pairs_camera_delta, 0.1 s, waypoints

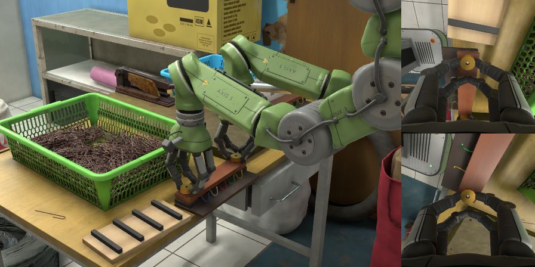R 92 48 1293, 1 91 41, -98 -8 19, 21, tips 19 -18 146, 18 19 146, -18 6 141, -18 -5 142. L -21 112 1151, 0 92 40, -81 -24 54, 21, tips 18 17 147, 18 -20 147, -18 -6 142, -18 6 142. Base. Camera 621, -1 -91 -41

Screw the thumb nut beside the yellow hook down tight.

R: position x=+6 y=+1 z=-3 rotation rx=+0.2 ry=+21.1 rz=+9.4 grip=-14 thumb thumb_x=+0 thumb_y=+17 thumb_z=-7 index index_x=+0 index_y=-23 index_z=-10 middle middle_x=+0 middle_y=-8 middle_z=-4 ring ring_x=+0 ring_y=+9 ring_z=-4 | L: position x=+4 y=+2 z=-4 rotation rx=+0.3 ry=+19.6 rz=+8.5 grip=-15 thumb thumb_x=+0 thumb_y=-17 thumb_z=-7 index index_x=-1 index_y=+25 index_z=-11 middle middle_x=+0 middle_y=+12 middle_z=-6 ring ring_x=+0 ring_y=-12 ring_z=-6 | base forward=+0 left=+0 turn_left=+0.0
